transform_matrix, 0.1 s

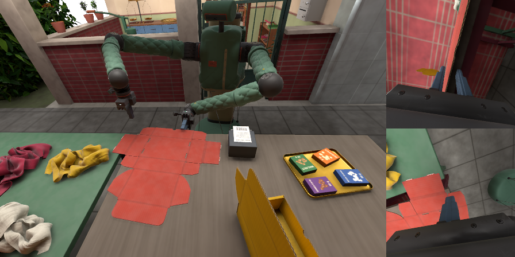R 816 -367 114, 0 0 -100, -100 -7 0, 0. L 752 -110 0, 100 6 0, 0 1 -100, 26. Base. Camera 1466 176 635, -74 -23 -63, -25 97 -6
right matrix: 0.068 -0.998 0.001 0.816 -0.998 -0.068 -0.002 -0.367 0.002 -0.001 -1.000 0.114; gripper: 0.000
left matrix: 0.060 -0.001 0.998 0.752 -0.998 0.007 0.060 -0.110 -0.007 -1.000 0.000 0.000; gripper: 0.026
base: 0.000 0.000 0.000

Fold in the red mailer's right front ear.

left matrix: 0.061 0.007 0.998 0.765 -0.998 0.004 0.061 -0.109 -0.004 -1.000 0.007 0.000; gripper: 0.000
